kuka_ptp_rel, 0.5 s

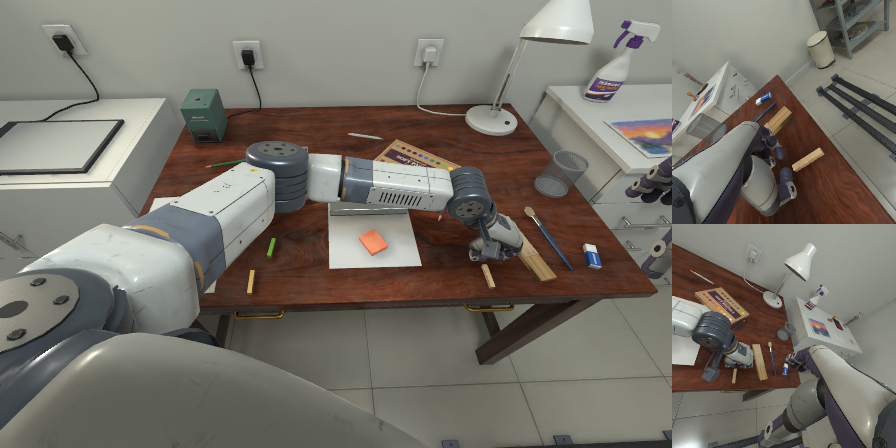R joints 111 53 -80 129 -99 94 -105, 449 -168 1080, 0 0 -100, 100 0 0, 96, tips 15 -12 123, 21 106 124, 4 106 125, -13 107 122, -28 104 102. L joints 70 14 -87 79 68 -45 6, 576 -97 775, 1 -3 -100, -49 87 -3, 5, tips 18 -32 107, 18 -62 108, 7 -43 74, -10 -40 66, -21 -39 60. Torso joints 619. Base. Camera 117 36 1325, 55 30 -78, 47 -88 0

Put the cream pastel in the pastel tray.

L: PTP_REL {A1 -2.42, A2 -0.57, A3 -1.22, A4 2.60, A5 -5.79, A6 0.61, A7 5.30}
L: GRIP(5.2)
